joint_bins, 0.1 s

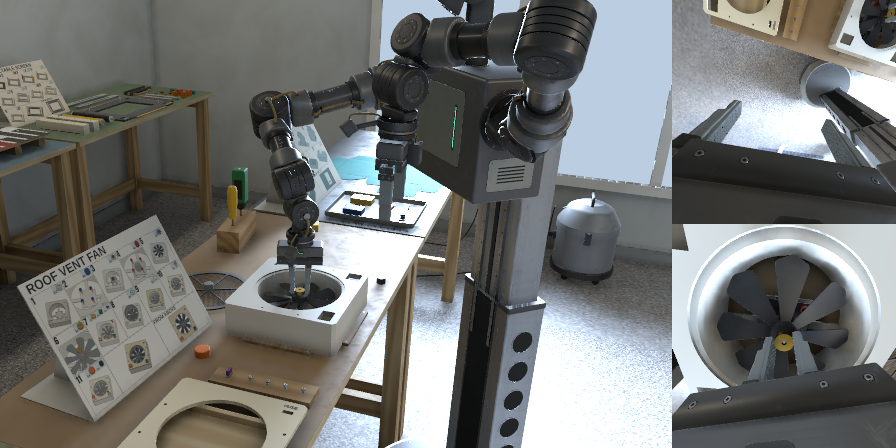R joints 80 11 -115 101 -65 -15 -70, 428 -94 87, 0 0 -100, 93 -36 0, 25. L joints 142 46 -121 130 -75 32 -49, 398 316 456, 0 0 -100, -61 -79 0, 110. Torso joints 929. Base. Camera 930 1346 878, -35 -86 -38, -93 37 3

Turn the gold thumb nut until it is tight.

124 129 134 127 123 126 168 0 128 128 128 128 128 128 128 255 128 128 128 128
